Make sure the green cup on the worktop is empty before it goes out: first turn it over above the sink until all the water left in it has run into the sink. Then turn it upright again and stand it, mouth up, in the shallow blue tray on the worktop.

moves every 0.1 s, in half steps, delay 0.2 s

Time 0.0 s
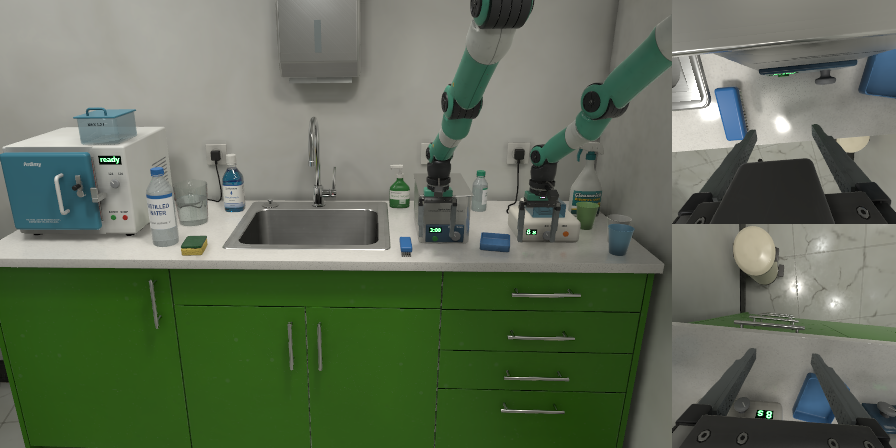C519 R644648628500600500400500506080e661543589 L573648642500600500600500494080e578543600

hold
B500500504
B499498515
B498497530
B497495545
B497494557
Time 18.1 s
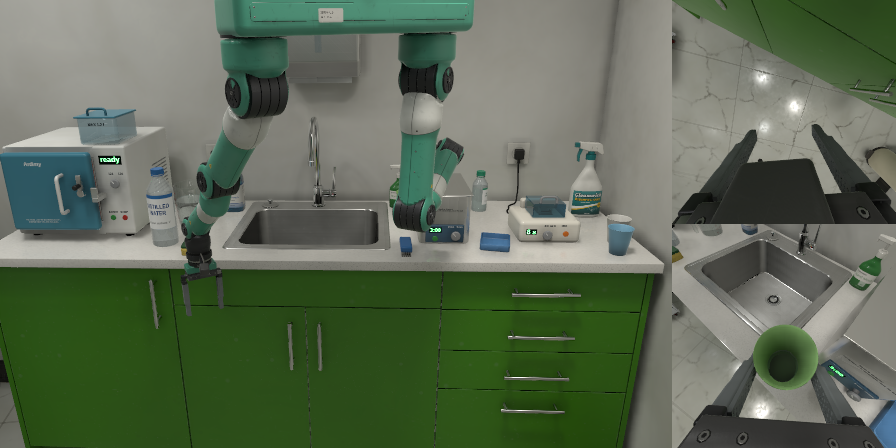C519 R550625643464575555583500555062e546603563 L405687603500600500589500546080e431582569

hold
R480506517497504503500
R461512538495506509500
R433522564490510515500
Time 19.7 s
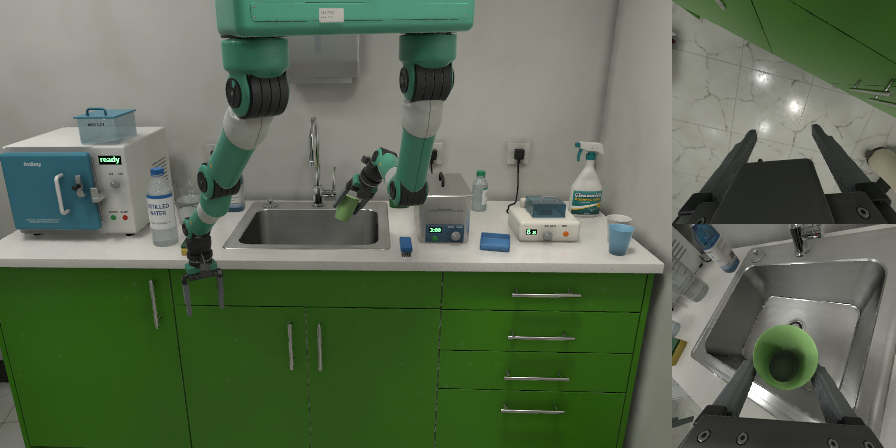C519 R503641687451575545587545520062e546598601 L405687603500600500589500546080e431582569

R451512545460558542500
R470506530461554540500
R479502522464552540500
R484498516465550539500
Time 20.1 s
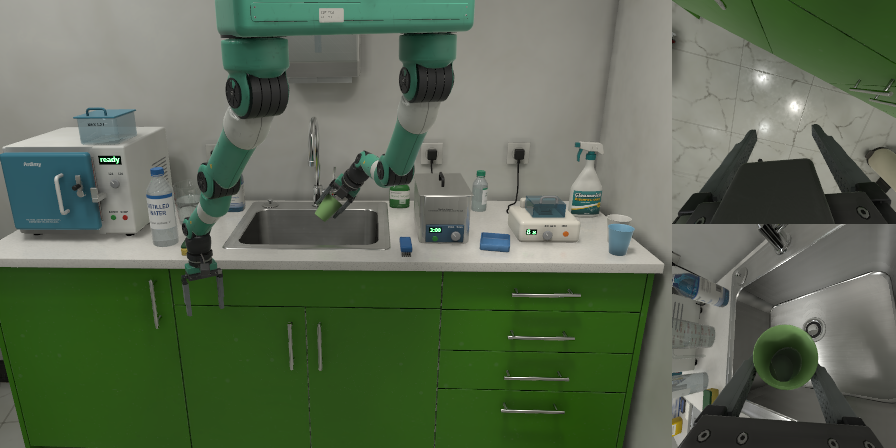C519 R489645700447573544573565480062e539588616 L405687603500600500589500546080e431582569

R487496513467548540500
R489492509468546541500
R494488508470546542500
R496486505468546544500
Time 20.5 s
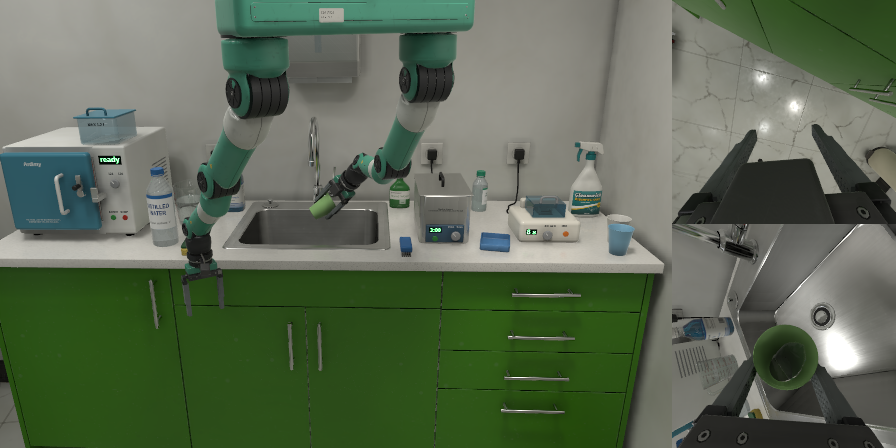C519 R486645703444570545545571446062e538586619 L405687603500600500589500546080e431582569

R496482502470544545500
R497476500472542549500
R498470499475540552500
R501462496478538557500
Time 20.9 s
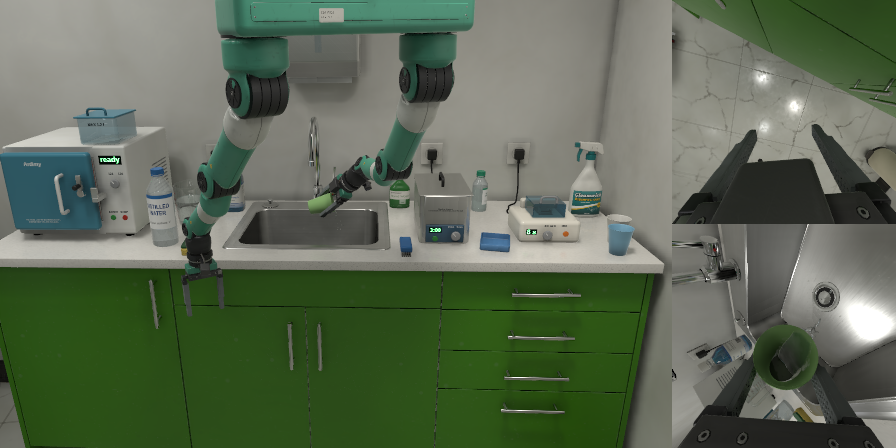C519 R485643704439563548509566425062e539587618 L405687603500600500589500546080e431582569

R502450494483536564500
R505430491490532575500
R506410487497528584500
R508396484509522589500
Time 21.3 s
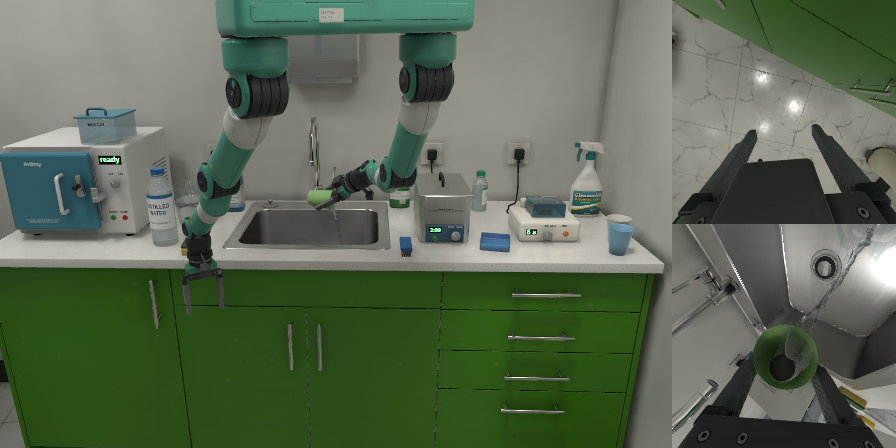C519 R485636703433549556470551419062e541591612 L405687603500600500589500546080e431582569

R511386481518518588500
R515382479525512586500
R518378479530508585500
R520390483532506574500
